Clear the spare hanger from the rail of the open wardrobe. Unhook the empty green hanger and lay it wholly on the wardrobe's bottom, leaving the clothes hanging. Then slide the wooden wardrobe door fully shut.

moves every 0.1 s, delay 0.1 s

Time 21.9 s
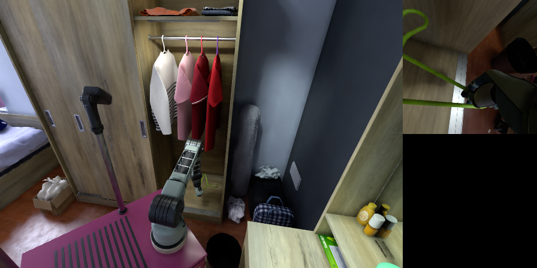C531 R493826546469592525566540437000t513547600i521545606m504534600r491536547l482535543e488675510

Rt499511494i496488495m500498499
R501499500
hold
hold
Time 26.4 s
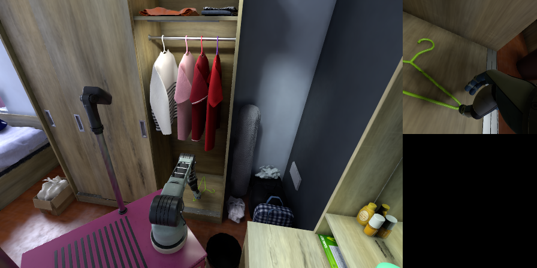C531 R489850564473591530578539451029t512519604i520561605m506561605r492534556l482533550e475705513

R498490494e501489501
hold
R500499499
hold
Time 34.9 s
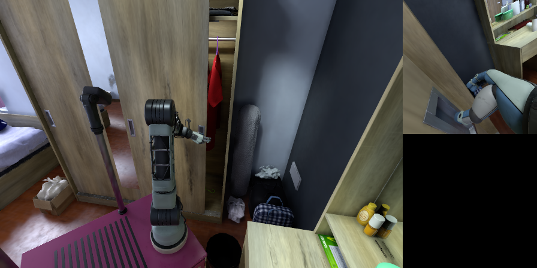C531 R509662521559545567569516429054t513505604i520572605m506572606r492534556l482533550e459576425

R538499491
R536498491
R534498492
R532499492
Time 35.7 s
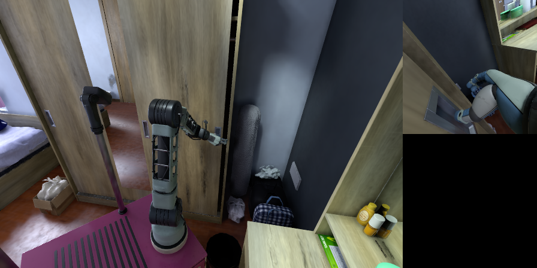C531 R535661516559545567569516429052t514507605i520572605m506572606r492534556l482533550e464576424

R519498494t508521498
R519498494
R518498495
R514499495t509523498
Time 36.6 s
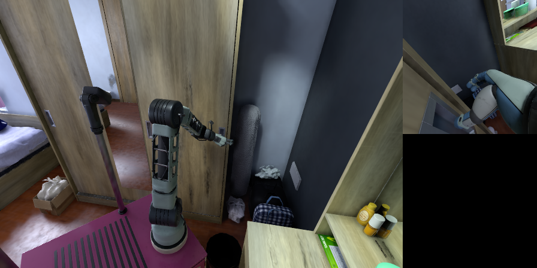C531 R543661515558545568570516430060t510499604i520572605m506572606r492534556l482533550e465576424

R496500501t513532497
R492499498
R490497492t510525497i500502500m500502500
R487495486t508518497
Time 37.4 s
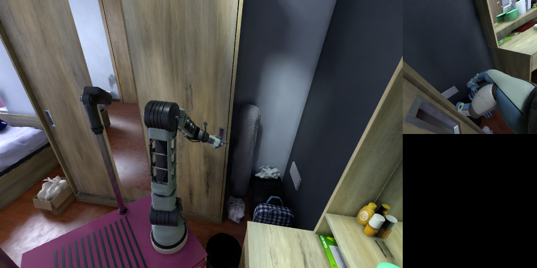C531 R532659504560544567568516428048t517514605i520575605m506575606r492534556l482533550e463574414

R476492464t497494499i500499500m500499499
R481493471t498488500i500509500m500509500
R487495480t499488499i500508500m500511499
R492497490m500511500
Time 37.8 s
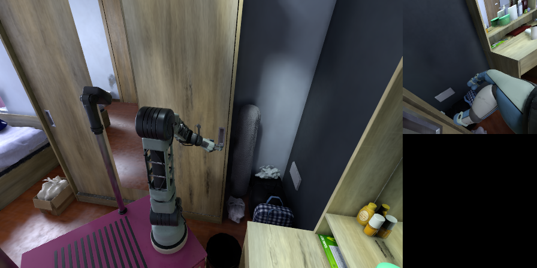C531 R523656491560544567568517428066t513500605i520579606m506579605r492534556l482533550e460572396

Ri500505500
Ri500504500
hold
hold
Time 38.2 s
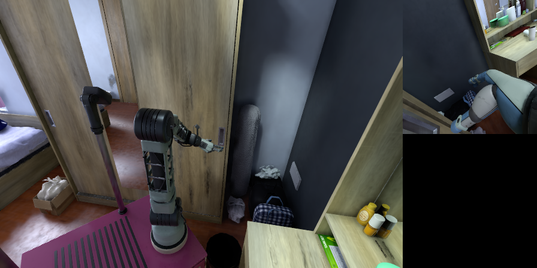C531 R521655489560545567568516428081t512492604i520587605m506587605r492534556l482533550e460572393

hold
hold
R499500500
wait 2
R499499499
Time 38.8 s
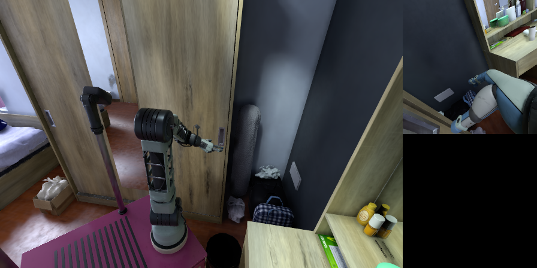C531 R521656489560545567568516428081t512492604i520586605m506587605r492534556l482533550e460572393

hold
hold
hold
hold
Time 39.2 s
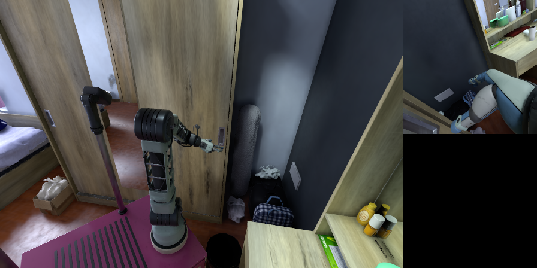C531 R521656489560545567568516428081t512492604i520586605m506587605r492534556l482533550e460572393

hold
hold
hold
hold
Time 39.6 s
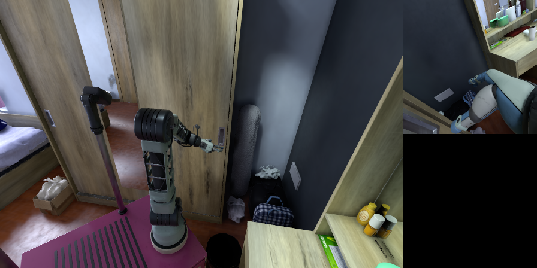C531 R521656489560545567568516428081t512492604i520586605m506587605r492534556l482533550e460572393

done
